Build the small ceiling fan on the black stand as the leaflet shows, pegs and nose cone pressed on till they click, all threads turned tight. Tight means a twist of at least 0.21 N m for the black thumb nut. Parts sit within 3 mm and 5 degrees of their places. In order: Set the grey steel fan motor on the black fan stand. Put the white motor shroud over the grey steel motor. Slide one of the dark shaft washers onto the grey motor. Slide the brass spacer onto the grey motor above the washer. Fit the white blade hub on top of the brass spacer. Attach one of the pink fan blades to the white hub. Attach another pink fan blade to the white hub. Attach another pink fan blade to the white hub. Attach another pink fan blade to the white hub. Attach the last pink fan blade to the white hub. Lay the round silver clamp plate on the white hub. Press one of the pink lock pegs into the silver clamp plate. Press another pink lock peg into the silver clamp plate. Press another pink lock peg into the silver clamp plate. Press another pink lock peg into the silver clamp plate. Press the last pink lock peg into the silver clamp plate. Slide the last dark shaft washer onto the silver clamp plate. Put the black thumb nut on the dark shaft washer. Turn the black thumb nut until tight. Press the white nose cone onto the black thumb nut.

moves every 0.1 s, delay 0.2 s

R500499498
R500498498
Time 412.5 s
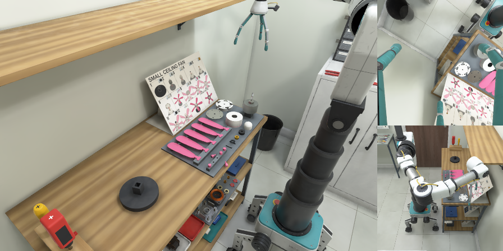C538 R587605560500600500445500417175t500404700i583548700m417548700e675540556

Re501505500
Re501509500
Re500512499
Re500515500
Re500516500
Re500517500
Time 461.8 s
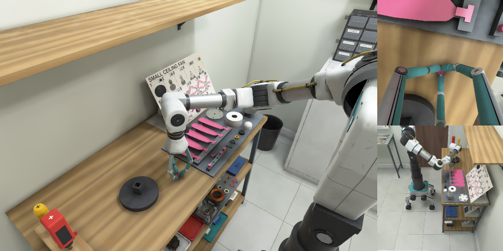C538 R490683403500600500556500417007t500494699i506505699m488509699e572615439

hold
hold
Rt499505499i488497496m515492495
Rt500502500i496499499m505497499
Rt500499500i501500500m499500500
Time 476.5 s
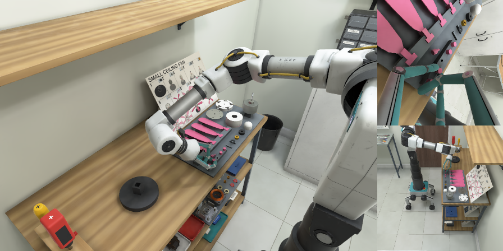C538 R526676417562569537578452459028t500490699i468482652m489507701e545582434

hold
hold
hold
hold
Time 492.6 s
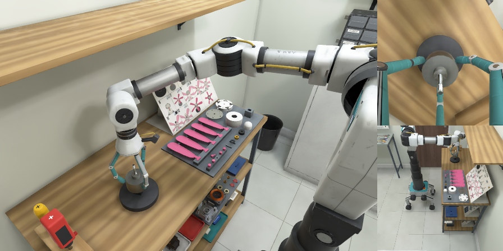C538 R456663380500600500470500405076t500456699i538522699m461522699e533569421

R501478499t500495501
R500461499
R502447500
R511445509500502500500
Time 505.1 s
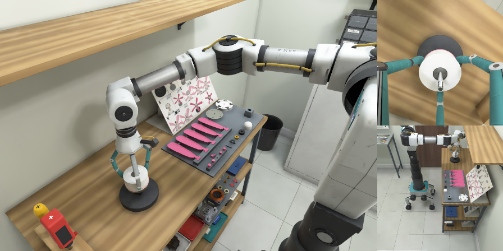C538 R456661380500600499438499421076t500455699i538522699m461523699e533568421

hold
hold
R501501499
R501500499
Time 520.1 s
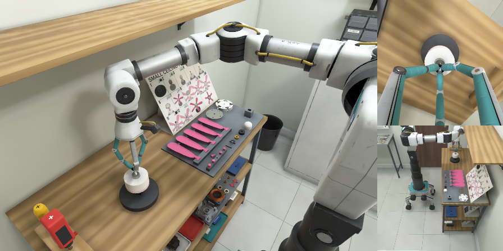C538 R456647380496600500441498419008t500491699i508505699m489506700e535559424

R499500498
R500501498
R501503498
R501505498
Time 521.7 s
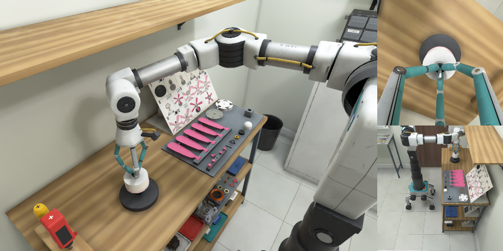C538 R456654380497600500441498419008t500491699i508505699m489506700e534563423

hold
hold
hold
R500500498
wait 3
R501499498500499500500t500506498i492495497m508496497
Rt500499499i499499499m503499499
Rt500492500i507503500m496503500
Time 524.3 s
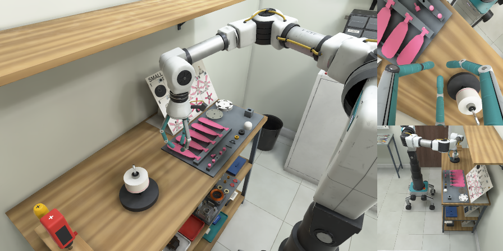C538 R497651412497600500458499409030t500479699i519511699m482511699e573557458

R564517545500492498500
R564517545500492498500
R564518546500491499500
R564517546500491499500e574507508
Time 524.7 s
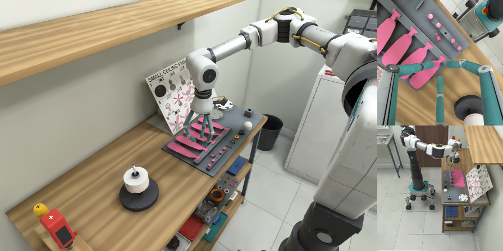C538 R517656428498600500466499406030t500479699i519511699m482511699e595558466

R564517546500491499500e575504504
R564518545501492499500
R563519544501492499500
R557523540501493499500
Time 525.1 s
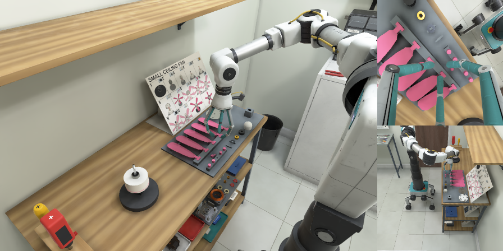C538 R535662441499600500475499403030t500479699i519511699m482511699e612560469

R551528535
R538529527500497499500
R527526519
R515517510
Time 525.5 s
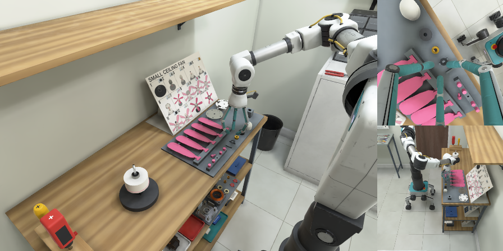C538 R553669455499600500482500402030t500479699i519511699m482511699e633562467

hold
R503502500
hold
hold
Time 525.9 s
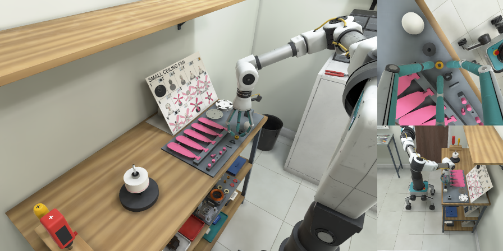C538 R558675459500600500483500402030t500479699i519511699m482511699e638565466

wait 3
R499498499
hold
hold
R500504499
R500510499e495500501
R500516499
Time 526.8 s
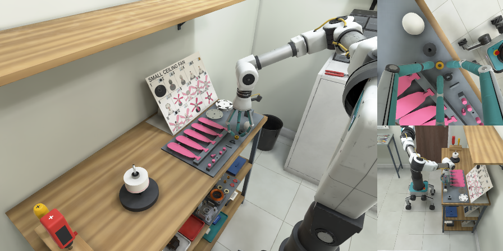C538 R558675459500600500483500402030t500479699i519511699m482511699e638565466

R500516499
R500512499
hold
hold
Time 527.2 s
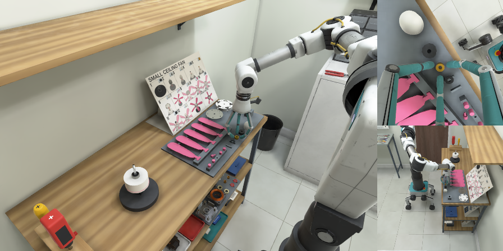C538 R558680459500600500482500402030t500479699i519511699m482511699e635565467

hold
hold
Rt500502500i498499500m502499500
Rt500504500i496498500m504498500
Rt500504500m504498500
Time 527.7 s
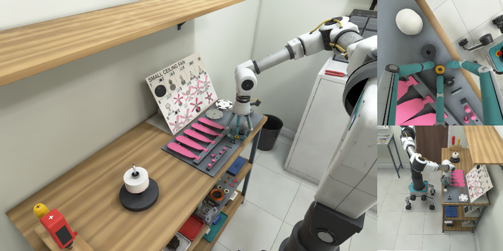C538 R558681459500600500483500402030t500479699i519511699m482511699e635565467

Rt500504500i496498500m504498500
Rt500504500i497498500m504498500
Rt500504500i497498500m504498500
Rt500505500i496498500m504497500
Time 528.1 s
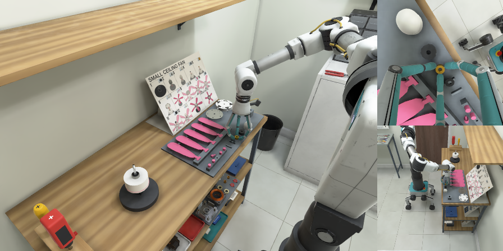C538 R558681459500600500483500402019t500484699i514508699m486508699e635565467

Rt500502499i497498499m503497499
Rt500506497i492495496m508494496
Rt500510496i487492494m514492494
Rt500511496
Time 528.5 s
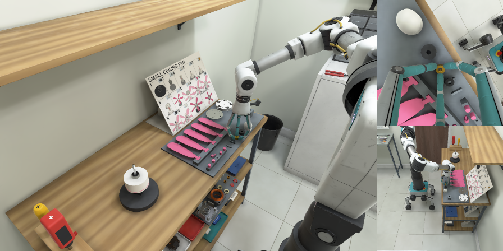C538 R558681459500600500483500402015t500486699i512508699m488507700e635565467

hold
Rm512492495
hold
Ri488492496
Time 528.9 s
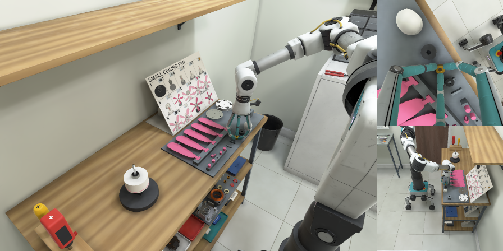C538 R558681459500600500482500402014t500487699i512507699m489507699e635565467

hold
hold
R500489498
R498478497
R489467490
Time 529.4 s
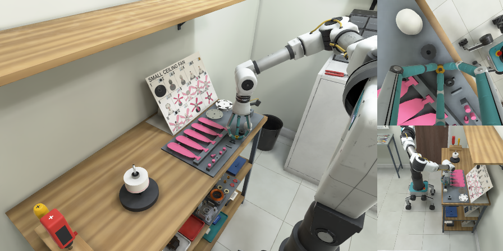C538 R558681459500600500483500402014t500487699i512507699m489507699e635565467

R477462481
R459464469
R446468458
R437473452e435492507
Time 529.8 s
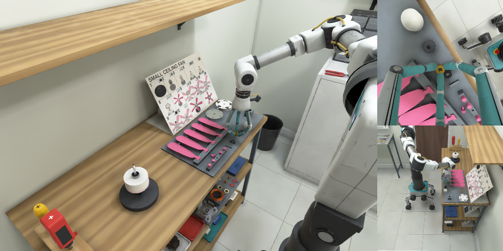C538 R554672456500600500482500402014t500487699i512507699m489507699e633563467

R434474449t500509497m512491495e427491503
R433475448e426491499
R433476448e425492494
R433476447e425493489
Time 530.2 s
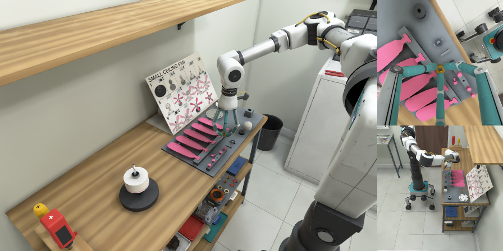C538 R537664443500600500483500402014t500487699i512507699m489507699e616561469

R433476448e426492484
R433475448
R433476448500500501500
R433476448i489491495
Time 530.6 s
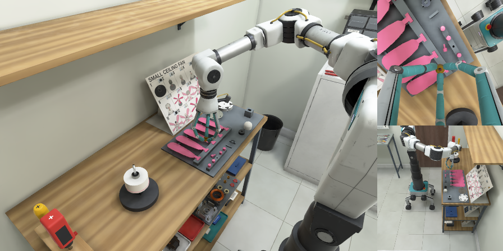C538 R516657427500600500482500402014t500486699i512507699m489507699e591558465

R434476448
R434476448
R433476448
R433476448
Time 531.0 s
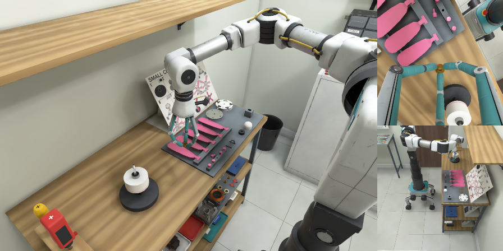C538 R495650411500600500482500402014t500486699i512507699m489507699e568556456

R433477448
R436480449
R440486452
R453494463
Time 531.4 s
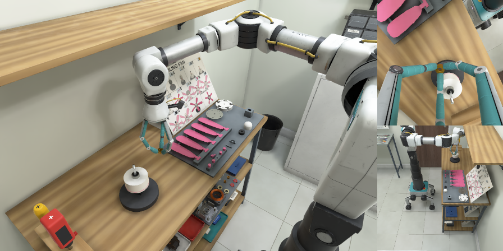C538 R473642395500600500482500402014t500486699i512507699m489506699e548555440

R467502474
R483504486
Rm511491494
hold
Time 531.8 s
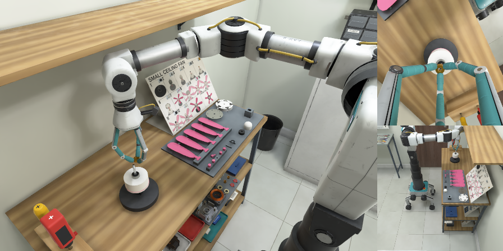C538 R457640382500600500482500402014t500486699i512507699m489506699e535556424

hold
hold
hold
hold
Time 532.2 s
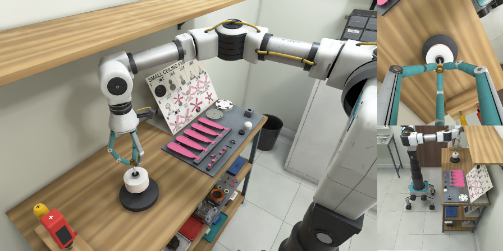C538 R455641380500600500483500402014t500486699i512506699m489506698e534557422

hold
R500500499
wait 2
R500500498500500499500
R500500497500500497500m510491496
R499501497500500496500
R500503498
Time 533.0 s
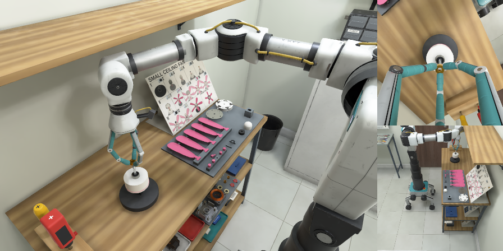C538 R455641380500600500482500402014t500486699i512506699m489506698e534557422

R500504499
R500504499
R500503499
R500503498
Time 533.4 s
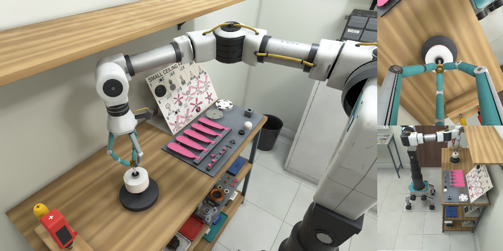C538 R455642380503600500482500402014t500486699i512506699m489506699e532558420

R500504498
R500505498
R500506499
R501507499
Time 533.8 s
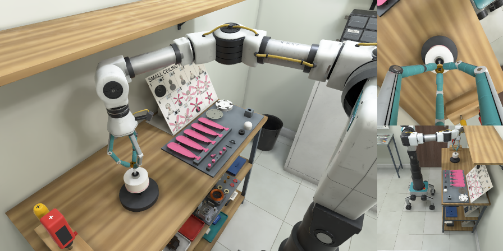C538 R455644380503600500482500402014t500486699i512506699m489506699e532559420

R501507499
R501507498
R500507498
R500507498
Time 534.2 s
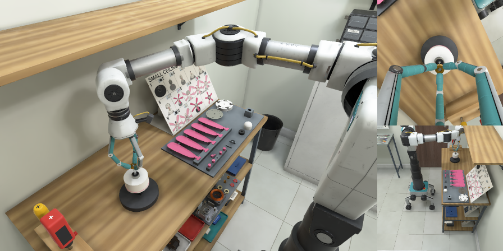C538 R455646380503600500482500402014t500486699i512506699m489506699e532560420

R500507499
R500507499
R500507499
R500507498
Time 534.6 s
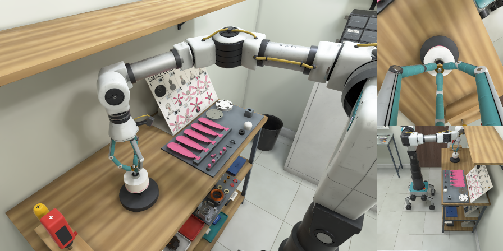C538 R455649380503600500482500402014t500486699i512506699m489505699e532562419

R500507499
R500507499
R500507499
R500507499
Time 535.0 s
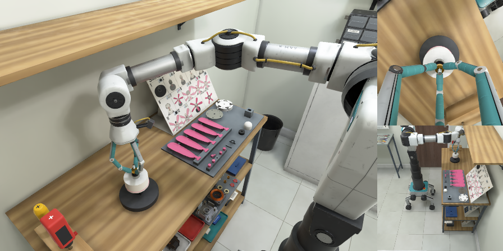C538 R455651380503600500482500402014t500486699i512506699m489505699e532563419

R501507498
hold
hold
Ri490491495m511493496
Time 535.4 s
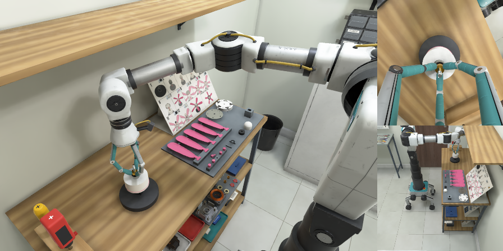C538 R455653380503600500482500402014t500486699i512506699m489505699e532564419

R500499499
hold
hold
R500499499501499500500t500506499i493495498m506495498
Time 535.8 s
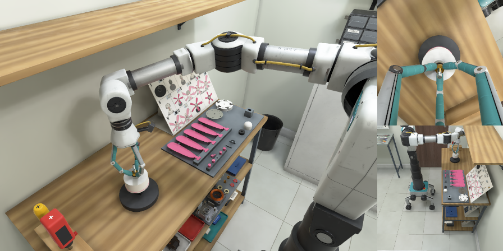C538 R455654380503600500482500402014t500485699i512506698m489506699e532564419

Rt500501500i499499500m501499500
Rt500499500i500501500m499500500
R501498499500500500500t500499500i501501500m499501500
R501490499500501500500t500498499i501501499m498501499
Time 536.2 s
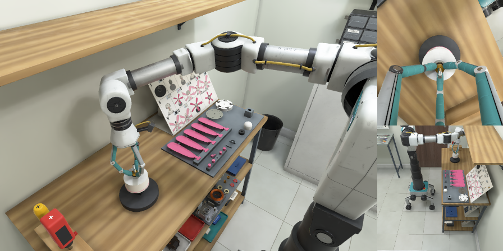C538 R455654380503600500483501401015t500485699i513506699m489506699e532564419

R501479499t500498500i502501500m498501500
R505467505t500493500i506504500m492504500
R511462514500501500500t500487501i511507501m488507501
R523468531500502500500t500483500i515509500m485509500e524478534
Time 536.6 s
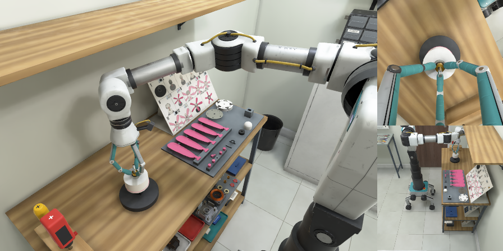C538 R455650380503600500483501402021t500482699i515508699m486508699e532562420

R534480548500504500500t500483500i516509500m484509500e534484546
R542493560500505500500t500483500i515509500m484509500e545489554
R546502566500505500500t500483500i515509500m485509500
R547507567500505500500t500483500i515509500m485509500
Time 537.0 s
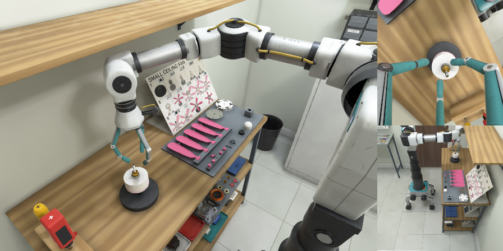C538 R460642388503600500481501402058t500463699i531517699m470517699e538556428

R547510567500505500500t500488500i512507500m488507500
R547511567500505500500
R547512567500505500500i503502500m497502500
R547512567500505500500t500499500
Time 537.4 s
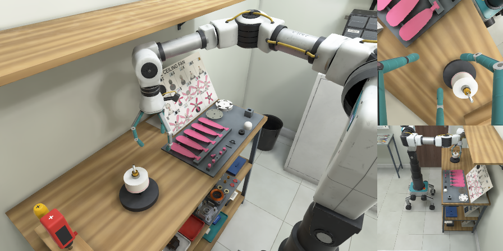C538 R476644413502600500474500403105t500441699i551529699m449529699e558555449

R547512567500505500500
R547512567501505500500
R547512567501505500500e553504522
R547512567501505500500
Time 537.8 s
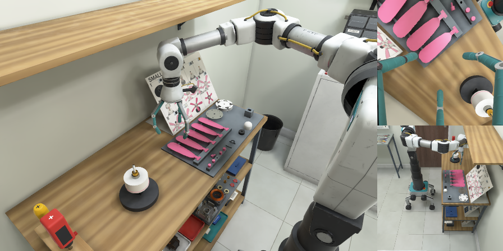C538 R490648435501600499469500405108t500439699i552530699m448530699e576557460

R547512567500505500500
R547512568500505500500
R547513568500505500500
R547512568501505500500
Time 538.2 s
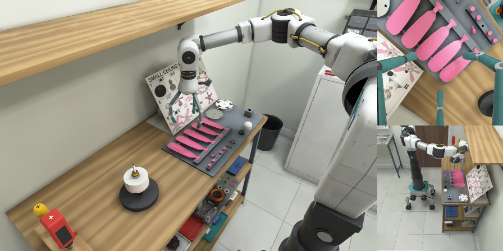C538 R503651454501600500465500406108t500439699i552530699m448530699e589558465

R547512567501505500500
R547511568501505500500e534507504
R547512568501505500500e531506502
R547512568501505500500
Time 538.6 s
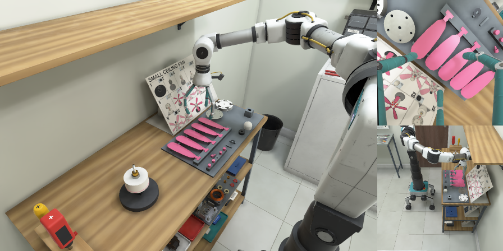C538 R519656479501600499459500409108t500439699i552530699m448530699e606561468

R547512567501505501500
R547512567501505501500
R546513566501505501500
R543519561501504500500
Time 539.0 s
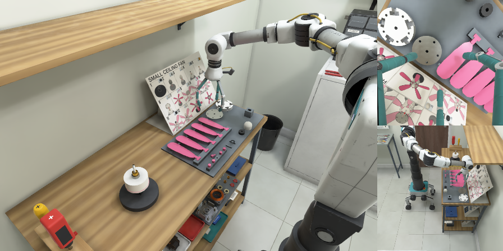C538 R532660499501600499455500411108t500439699i552530699m448530699e612563469

R537524554501503500500
R528527540
R520524528
R512516515
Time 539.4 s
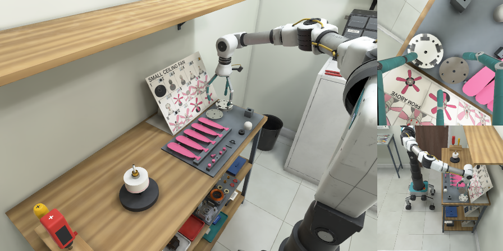C538 R546667521500600499450499413108t500439699i552530699m448530699e614569468

hold
hold
hold
hold
